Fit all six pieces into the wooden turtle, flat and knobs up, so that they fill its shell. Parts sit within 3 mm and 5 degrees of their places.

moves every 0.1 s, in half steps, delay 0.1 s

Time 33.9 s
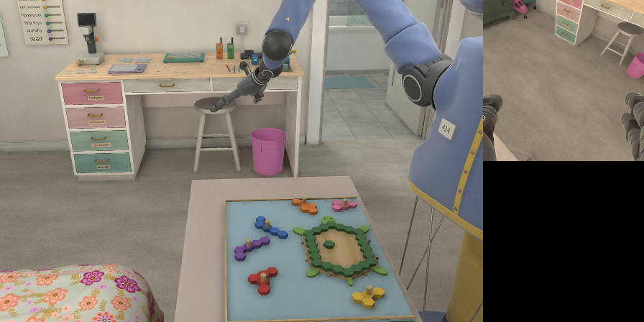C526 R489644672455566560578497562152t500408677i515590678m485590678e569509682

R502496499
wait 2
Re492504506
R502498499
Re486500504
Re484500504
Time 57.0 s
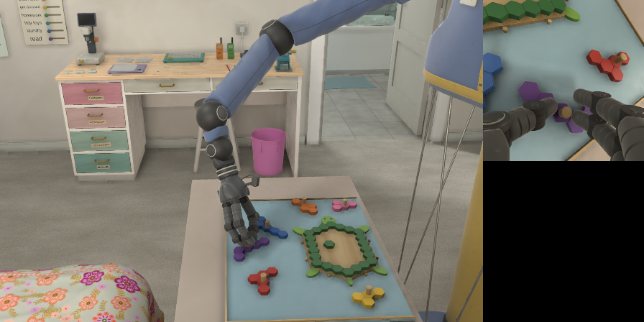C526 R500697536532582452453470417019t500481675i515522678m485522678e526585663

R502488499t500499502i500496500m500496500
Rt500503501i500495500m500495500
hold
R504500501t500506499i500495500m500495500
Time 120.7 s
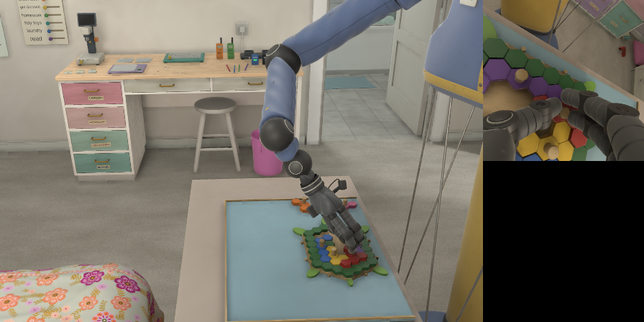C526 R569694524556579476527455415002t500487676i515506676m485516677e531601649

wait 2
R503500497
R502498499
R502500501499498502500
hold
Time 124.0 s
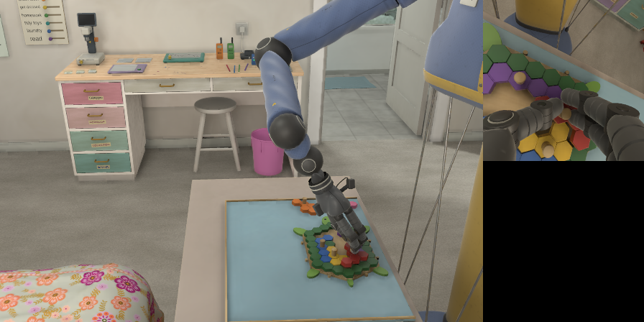C526 R571692523549586488531470410001t500488676i515506677m485517679e522594638

R501498498t500501500
hold
hold
hold
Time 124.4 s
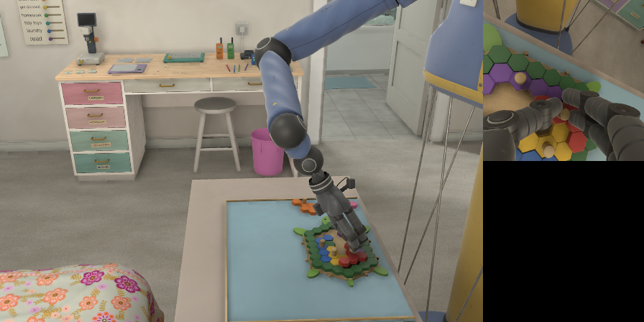C526 R571692523549586488531470410003t500487676i515507677m485517678e522594637

R502494499500494500500e490488491
R502490499499488498500e482478482
R501492498499486496500e479474479
R502498501499488496500e482476482
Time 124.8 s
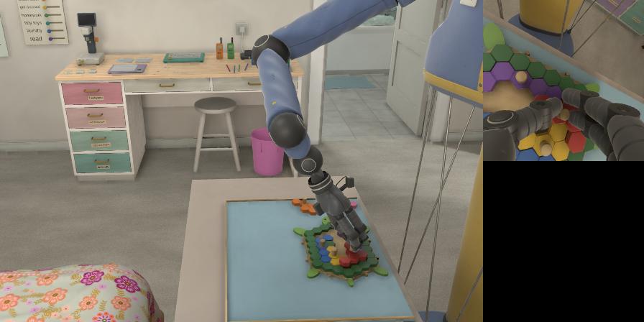C526 R570691523551585491538468413003t500487676i515507677m485517678e519590634

R500502500
R502504501500496500500
R502508501
R502508499
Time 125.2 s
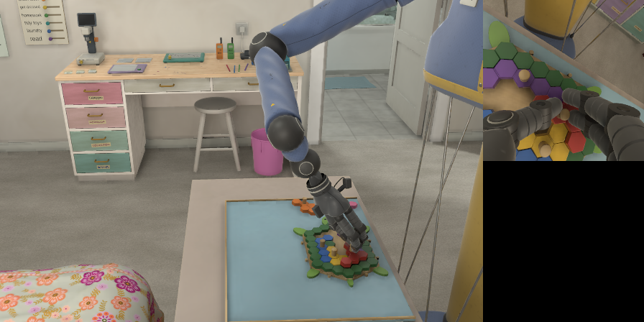C526 R570693523552585492540468414003t500487676i515507677m485517678e518589632

R502506499
R502502499
hold
hold
R502498501
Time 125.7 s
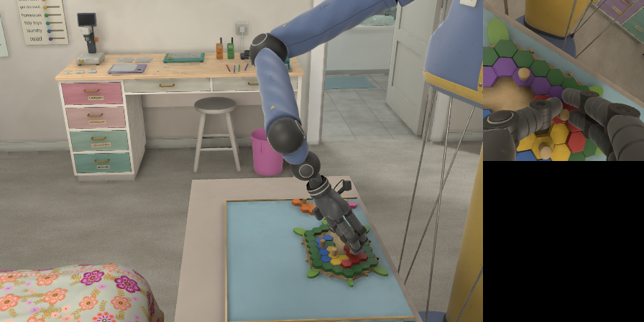C526 R570694523552585492540468414003t500487676i515507677m485517678e518589632

R502498501500498500500
hold
R500498500m500497499
R500502500
R502506501499500502500
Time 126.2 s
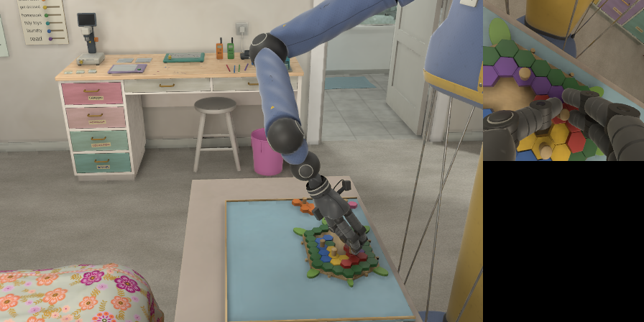C526 R570694523552585493540468414003t500487676i515507677m485517678e518589632

R504508499
R504506499
hold
R502500499
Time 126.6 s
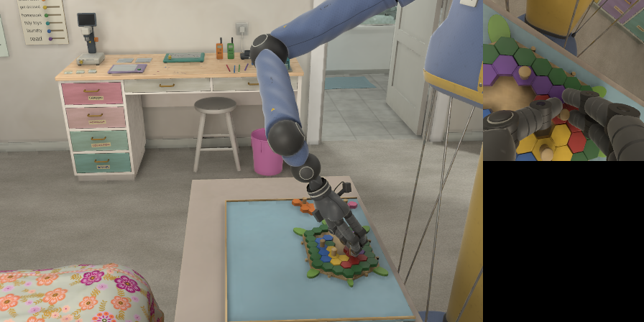C526 R571695523552585492541468415003t500487676i515507677m485517678e518590632

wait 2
R502500501500504500500t500502499m500498500
R502498501500508500500t500501500m500499500
R504498501499510502500t500499500i500501500m500501500
R504496499499508502500t500497500i500503500m500502499
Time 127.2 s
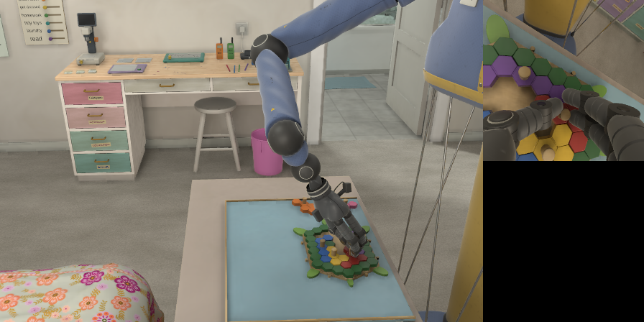C526 R570695524551585491538468413003t500487676i515507677m485518679e519590635

R504492499500506500500t500496500i500504500m500503499
R501490498t500495500i500505500m500504500
Rt500491500i500511500m500506500
Rt500493500i500510501m500502500
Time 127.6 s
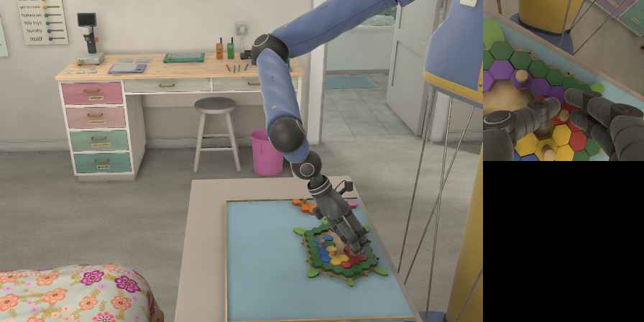C526 R571694523551585489535468412011t500483676i515512677m485521678e519590636

Ri500508501
hold
R502496499m500499500
R502488499
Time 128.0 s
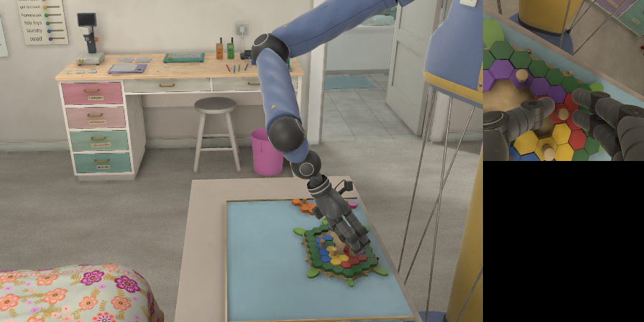C526 R570694524551585489535468412023t500477676i515521678m485523678e519590636

R502476501500504500500
R500462508502512501500
R497456518502522501500
R493466529500536500500
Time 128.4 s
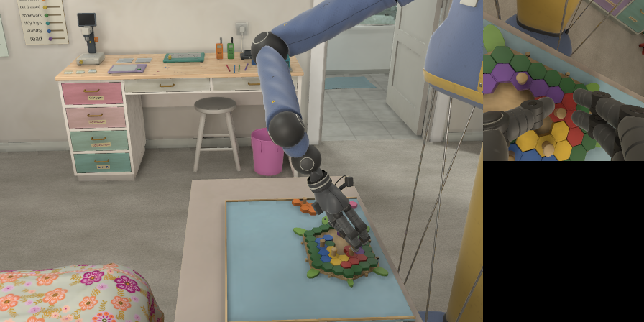C526 R570689525550586486529468410023t500477676i515521678m485522678e520588642

R490480541501548498500
R488492547501556498500e544490626
R487496544500558500500
R486498546498560499500
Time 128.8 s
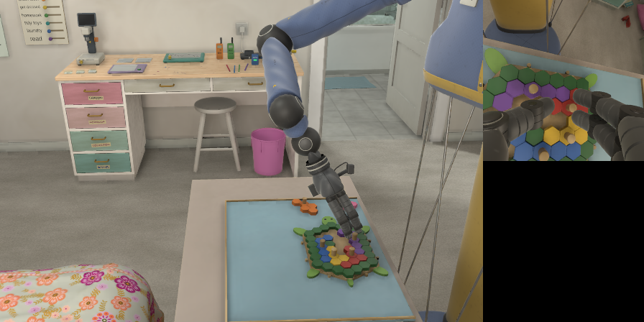C526 R567685533543586471497469405023t500477676i515521678m485522678e528586665

R489498545498560499500
R488500547498560499500
R489500545500560500500
R488500547500560500500
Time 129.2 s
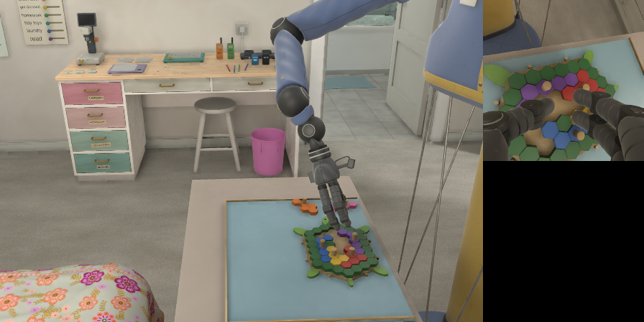C526 R564685542527585455457469415023t500477676i515521678m485522678e541584687

R489498545498560499500e561474589
R489498545498560499500
R489498543498560499500
R489498543498558499500
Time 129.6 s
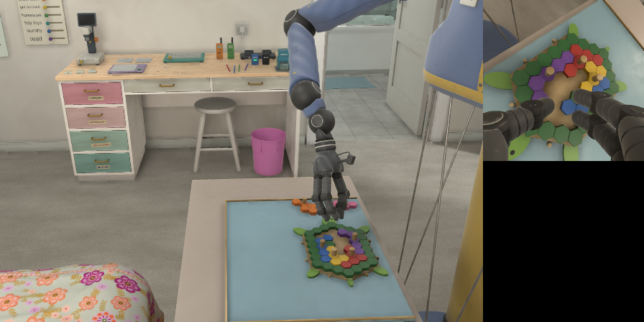C526 R560685553504585448422470445023t500477676i515521678m485522678e553580703

R489498543499558502500
R489498543499560502500
R489500543498560501500
R490500541498560501500e540492533
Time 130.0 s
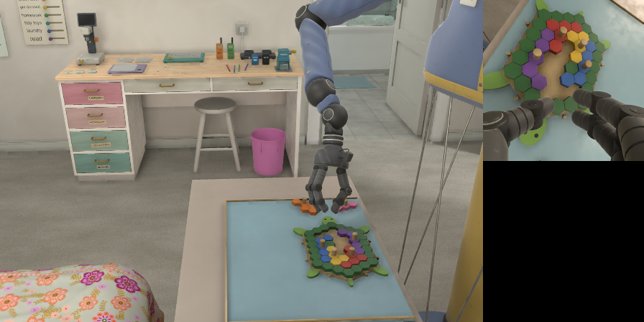C526 R557685561485585449407470477023t500477676i515521678m485522678e564578712

R490500541500560500500
R490498539500558500500
R488500540499558502500
R486498540499560502500
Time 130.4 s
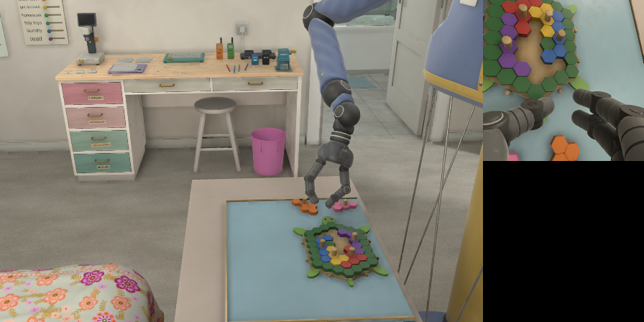C526 R554685570466585459406471518023t500477676i515521678m485522678e570579716

R487498538499560502500
R487498536499558502500
R488500534501556504500e529554486
R489502528501546502500e525556478
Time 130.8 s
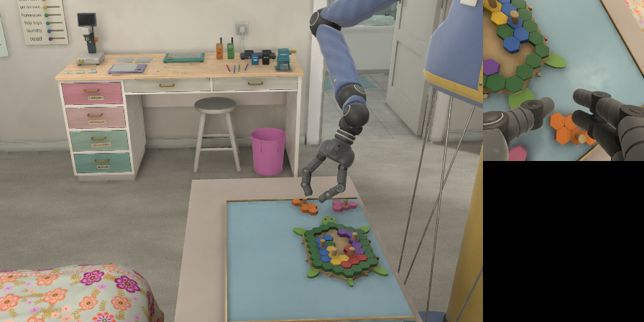C526 R551685579453585476421472555023t500477676i515521678m485522678e576587715

R492504519501536502500e527558479
R492504514501528502500e534562477
R492502514501526502500e541572468
R492502514501524502500e534572462
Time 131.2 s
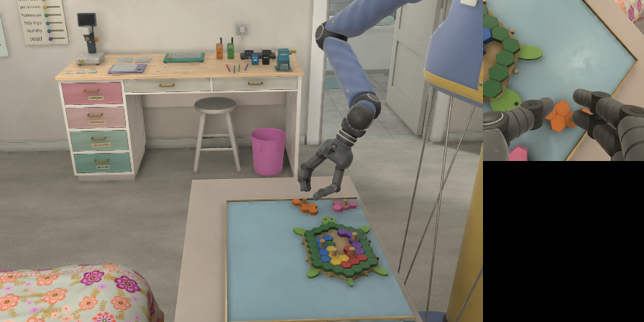C526 R549686584448585488438472573023t500477676i515521678m485522678e583599711

R493504510501518504500e522562463
R494504507503514503500e512552466
R495504503503510503500e516548467
R496502493501510502500e545562468
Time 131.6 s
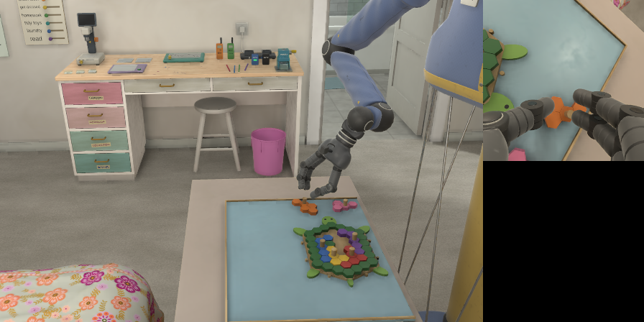C526 R548686587447585495447472580023t500477676i515521678m485522678e587609704

R496502493501510504500e584578469
R497504503501512502500e612580469
R498504501501510502500e633580460
R497502491501510504500e653586448
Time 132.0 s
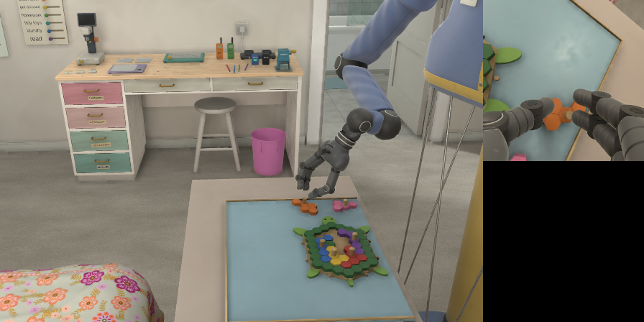C526 R547687588447585498453472584023t500477676i515521678m485522678e607625697

R497502497501510504500e673584433
R499506518503514503500e678574428
R499510525504516501500e663564417
R497512518503518503500e641556404
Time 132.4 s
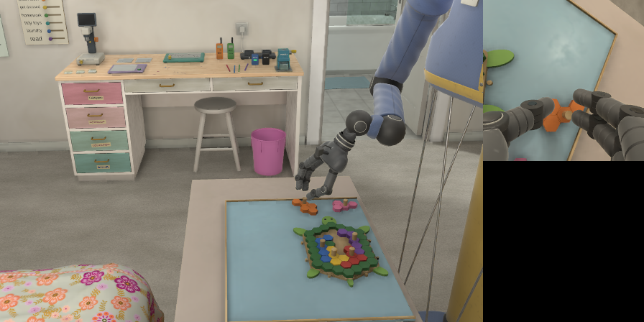C526 R546689591447585504462472588023t500477676i515521678m485522678e641640682

R495510509503516503500e605542414
R499506504e567522445
Re534508477
R501500498
